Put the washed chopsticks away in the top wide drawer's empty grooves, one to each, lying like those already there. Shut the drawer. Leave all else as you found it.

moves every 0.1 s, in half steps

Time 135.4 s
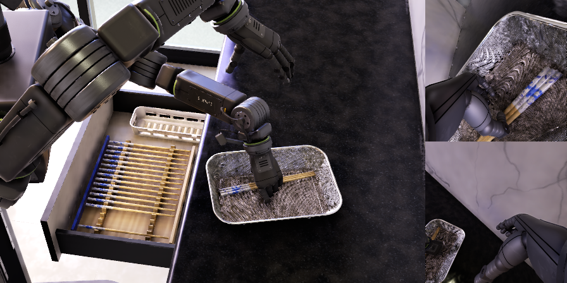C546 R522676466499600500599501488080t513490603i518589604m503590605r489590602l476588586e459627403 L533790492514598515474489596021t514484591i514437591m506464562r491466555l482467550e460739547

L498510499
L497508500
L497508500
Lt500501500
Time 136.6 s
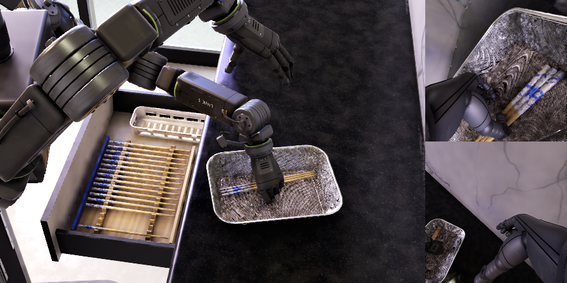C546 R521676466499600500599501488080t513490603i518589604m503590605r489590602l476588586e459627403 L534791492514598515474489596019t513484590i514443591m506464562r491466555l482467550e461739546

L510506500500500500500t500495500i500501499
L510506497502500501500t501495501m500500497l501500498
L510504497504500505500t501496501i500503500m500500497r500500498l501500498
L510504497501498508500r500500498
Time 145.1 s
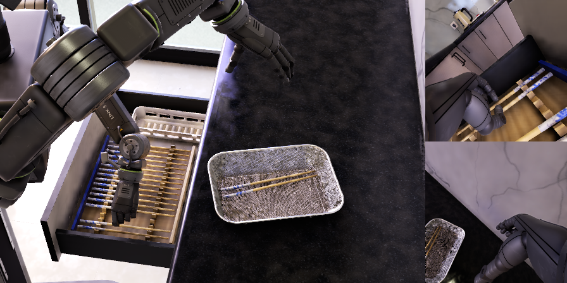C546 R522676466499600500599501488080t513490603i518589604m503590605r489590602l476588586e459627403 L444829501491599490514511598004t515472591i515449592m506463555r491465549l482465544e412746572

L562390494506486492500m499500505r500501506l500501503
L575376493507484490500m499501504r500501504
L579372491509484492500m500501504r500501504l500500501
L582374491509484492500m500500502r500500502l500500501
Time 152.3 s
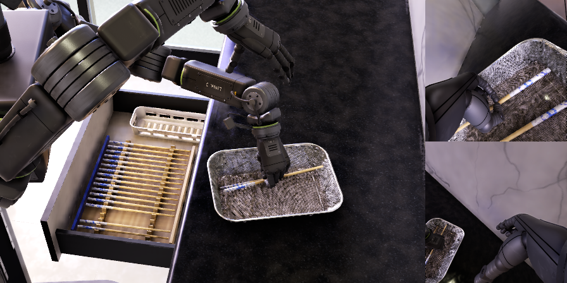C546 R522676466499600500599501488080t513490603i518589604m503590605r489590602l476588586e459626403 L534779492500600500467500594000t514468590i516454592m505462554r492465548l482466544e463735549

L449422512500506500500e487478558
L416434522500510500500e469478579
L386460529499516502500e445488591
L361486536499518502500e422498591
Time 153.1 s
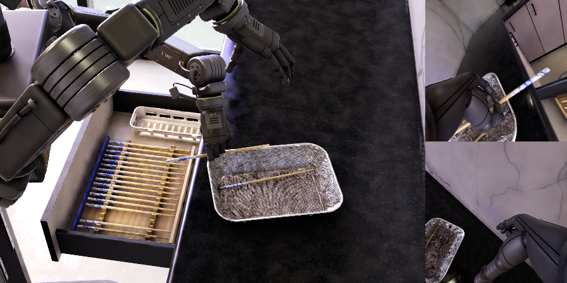C546 R521676466499600500599501488080t513490603i518589604m503590605r489590602l476588586e459627403 L498768501502600499482501598000t515468590i516454592m505462554r492465548l482465543e442731576

L350504538499520502500
L351506536499520502500e399456565
L354512536498520503500
L360530533498520503500
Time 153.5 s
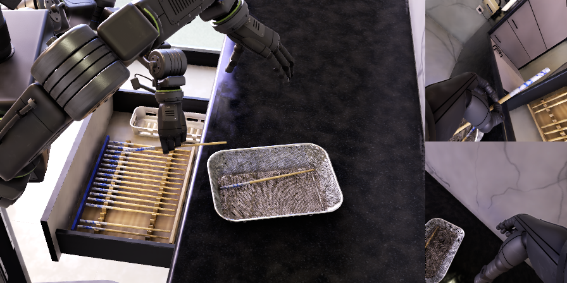C546 R521676466499600500599501488080t513490603i518589604m503590605r489590602l476588586e459627403 L473769508502600498493502600000t515468590i516454592m505462554r492465548l482465543e425724588

L372552531499522502500t501496499i501505497
L388578526499520502500
L408602523499518502500
L430620517499514502500
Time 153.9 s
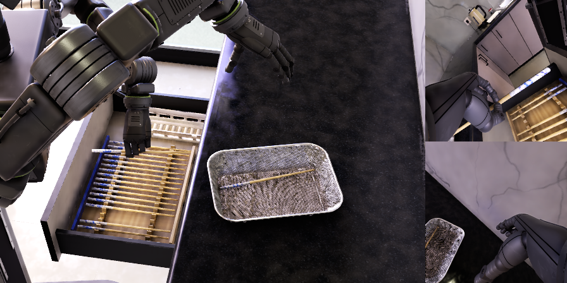C546 R521676466499600500599501488080t513490603i518589604m503590605r489590602l476588586e459627403 L454781513501600497505503600000t515468590i517454592m505462554r492465548l482465543e414716593

L448634513502512501500
L461642508502510501500
L468646506500508500500
L474636505500506500500
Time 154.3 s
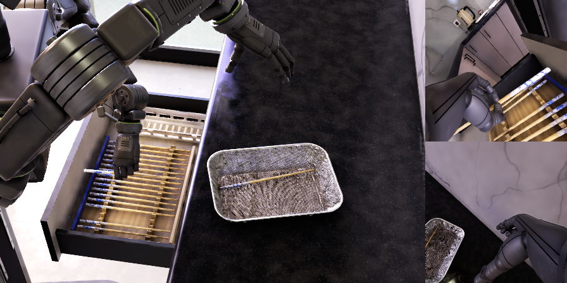C546 R522676466499600500599501488080t513490603i518589604m503590605r489590602l476588586e459627403 L446805515500600496511504599000t515468591i517454592m505462554r492465548l482465543e410726588

L478622503501506498500
L483598502
L486576502501504498500
L490548503
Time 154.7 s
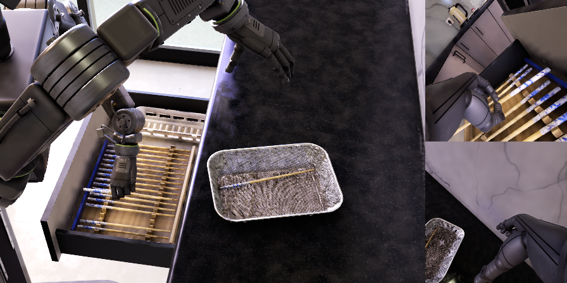C546 R522676466499600500599501488080t513490603i518589604m503590605r489590602l476588586e459627403 L443824516500600496514504599000t515468591i517454592m505462554r492465548l482465543e409735582

L494524501
hold
hold
hold
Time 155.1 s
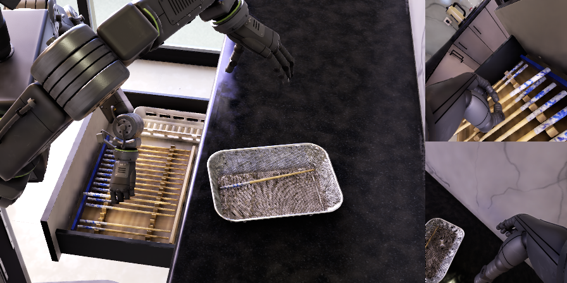C546 R522676466499600500599501488080t513490603i518589604m503590605r489590602l476588586e459627403 L442827516500600496515503599000t515468591i517454592m505462554r492465548l482465543e409737581

L500510477502498504500
L501522458503496510500
L500530443503494512500
L499532444502494511500
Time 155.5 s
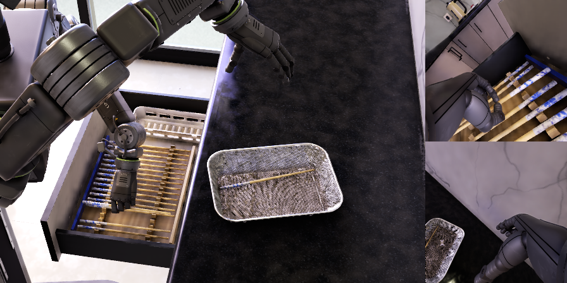C546 R522676466499600500599501488080t513490603i518589604m503590605r489590602l476588586e459627403 L442831510495600498512503599000t515468591i517454592m505462554r492465548l482465543e410741577

L498530456501494508500
L498528473
L498526489
L498524496
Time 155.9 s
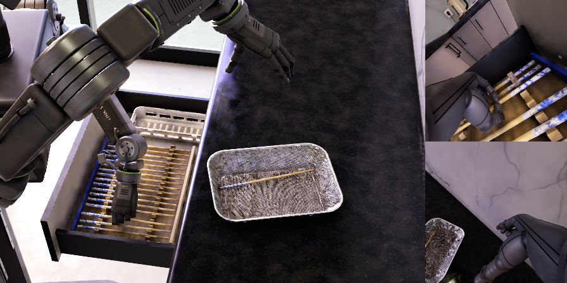C546 R522676466499600500599501488080t513490603i518589604m503590605r489590602l476588586e459627403 L442836505492600498510503599000t515468591i517454592m505462554r492465548l482465543e412746571

L500516497
L498508499
hold
hold
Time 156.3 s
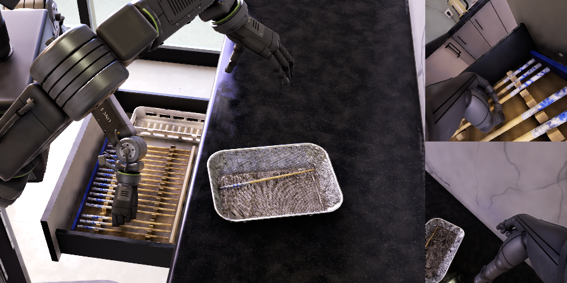C546 R521676466499600500599501488080t513490603i518589604m503590605r489590602l476588586e459627403 L442837505492600497510504599000t515468591i517455591m505462554r492465548l482465543e412747570

Lt501497499i500503498
L499508502t500499500i500501500
Lt500501500i500499500
L499502502t500501500i500498501
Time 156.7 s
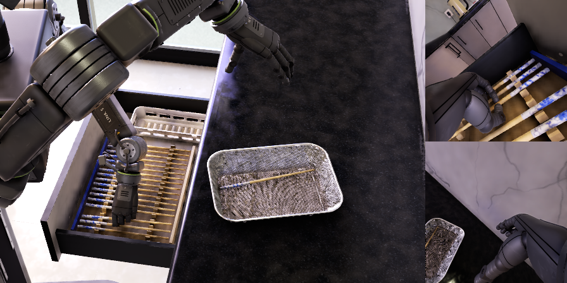C546 R521676466499600500599501488080t513490603i518589604m503590605r489590602l476588586e459627403 L442837505492600497510504599000t515470591i517455590m505462554r492465548l482465543e412747570

L499488502t500501500i500497501e506492512
L500468503t500502499i500496501
L509446504501498498500i500495500
L523428502502496497500i499496500m500501504r500500503l500502502
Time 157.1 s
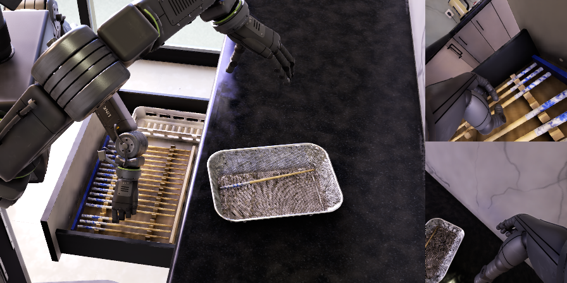C546 R522676466499600500599501488080t513490603i518589604m503590605r489590602l476588586e459627403 L443831506493600498510503599003t515472590i517450591m505462554r492465548l482465543e412745573

L546408499504494495500t500501500m500501506r500501503l500501502
L564392495505490494500i499499501m500501506l500501505
L575382493504488491500i499500501m500500505r500501505l501501504
L579378491504486491500
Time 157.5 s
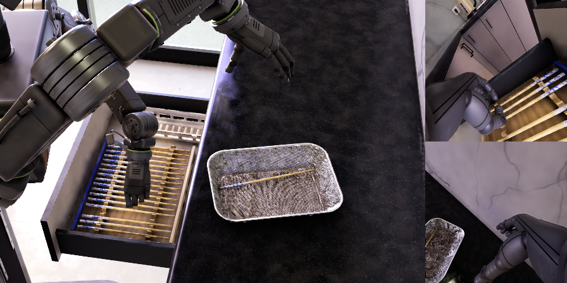C546 R522676466499600500599501488080t513490603i518589604m503590605r489590602l476588586e459627403 L454813505497600500504500600004t515473590i515448592m505463561r492466553l482467548e415739579

L580376493504486491500i499500500m500500502l501501502
L583378492504486491500r500500502
L589384491506488489500l500500501
L594390491507488490500
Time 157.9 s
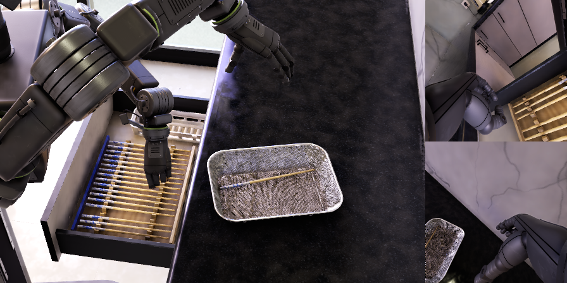C546 R521676466499600500599501488080t513490603i518589604m503590605r489590602l476588586e459627403 L469793504503600503496497600004t515473591i515448592m505463562r492466555l482468550e421735581

L604400491507488490500e569494484
L613412489506486492500e578498476
L623428489506486492500
L628442489507486490500
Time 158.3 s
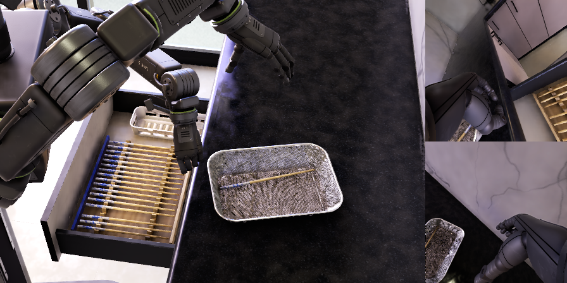C546 R522676466499600500599501488080t513490603i518589604m503590605r489590602l476588586e459627403 L489779503506599508488493599004t515473591i515448592m505463562r492466555l482468550e433735577

L634458488507488490500
L637472487507488490500
L641484488507488490500
L641494488507488490500
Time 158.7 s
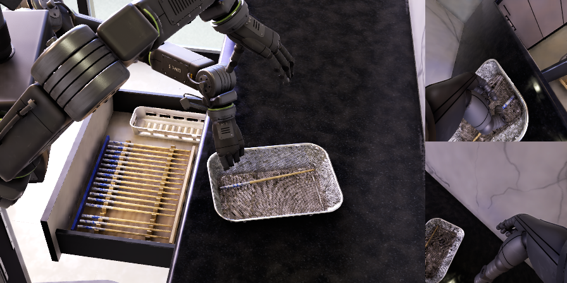C546 R522676466499600500599501488080t513490603i518589604m503590605r489590602l476588586e459627403 L513774501510599512481490598004t515473591i515448592m505463562r492466555l482468550e448736567

L626518489507488490500
L604542491506490492500
L569562494
L540566497502496494500
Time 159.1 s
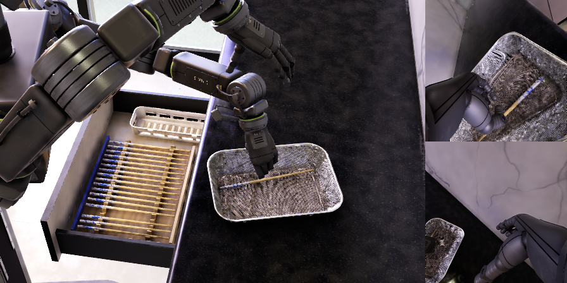C546 R522676466499600500599501488080t513490603i518589604m503590605r489590602l476588586e459627403 L531780500512598516475488596004t515473591i515448592m505463562r492466555l482468550e458736556

L514550498
L502528501
L497510500501500498500
L497502500
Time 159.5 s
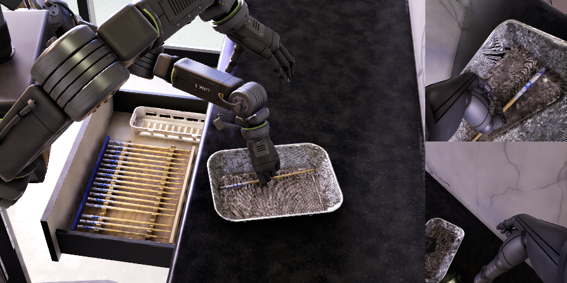C546 R521676466499600500599501488080t513490603i518589604m503590605r489590602l476588586e459627403 L532785500514598516474488596004t515473591i515448592m505463562r492466555l482468550e458737554

hold
L500500497t500503500i500497500
L500512493503502500500t499506500i499495500
L502522487504504501500t499505500
L501526488
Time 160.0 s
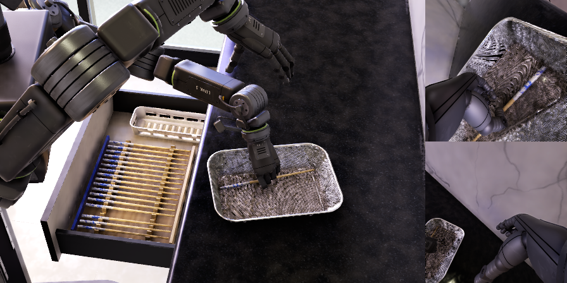C546 R522676466499600500599501488080t513490603i518589604m503590605r489590602l476588586e459627403 L532787499514598517476487596011t514477590i514444592m505463562r492466555l482468550e459738552

L500520493504502501500i500499500
L500514497
L498510499503500500500
L497510500
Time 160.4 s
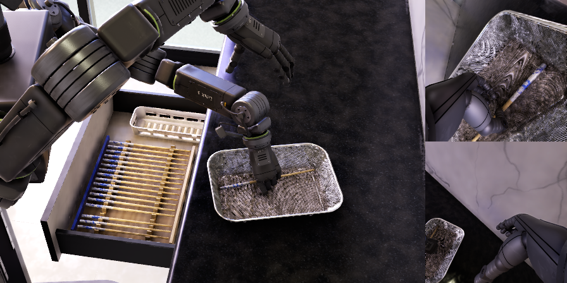C546 R522676466499600500599501488080t513490603i518589604m503590605r489590602l476588586e459627403 L533791499513597519476485596012t514478590i514443592m505463562r492466555l482468550e460738550

L497510500
hold
hold
hold
